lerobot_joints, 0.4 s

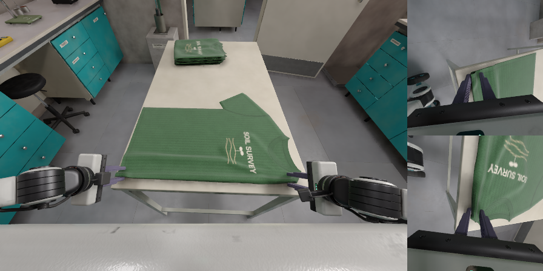R joints 77 87 -123 143 -157 59 -9, 314 -316 823, 43 -2 -90, 90 -3 43, 26. L joints 80 83 -122 140 -153 56 -14, 338 305 823, 43 -2 -90, 90 -3 43, 26. Torso joints 387. Base. Head 0 55. Camera 142 0 1345, 57 0 -82, 0 -100 0
{"right_j1.pos": 77.4, "right_j2.pos": 86.8, "right_j3.pos": -122.9, "right_j4.pos": 143.5, "right_j5.pos": -157.2, "right_j6.pos": 58.6, "right_j7.pos": -9.1, "right_grip.pos": 20, "left_j1.pos": 80.1, "left_j2.pos": 83.4, "left_j3.pos": -122.3, "left_j4.pos": 140.2, "left_j5.pos": -152.7, "left_j6.pos": 56.1, "left_j7.pos": -13.6, "left_grip.pos": 21, "t1.pos": 386.6, "forward.pos": 0.0, "left.pos": 0.0, "turn_left.pos": 0.0, "pan.pos": -0.1, "tilt.pos": 54.9}

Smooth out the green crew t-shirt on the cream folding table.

{"right_j1.pos": 78.0, "right_j2.pos": 87.5, "right_j3.pos": -122.2, "right_j4.pos": 143.8, "right_j5.pos": -155.1, "right_j6.pos": 58.9, "right_j7.pos": -10.6, "right_grip.pos": 22, "left_j1.pos": 81.5, "left_j2.pos": 85.9, "left_j3.pos": -121.0, "left_j4.pos": 142.7, "left_j5.pos": -150.0, "left_j6.pos": 57.6, "left_j7.pos": -16.1, "left_grip.pos": 23, "t1.pos": 386.6, "forward.pos": 0.1, "left.pos": 0.0, "turn_left.pos": 0.0, "pan.pos": 0.0, "tilt.pos": 54.9}
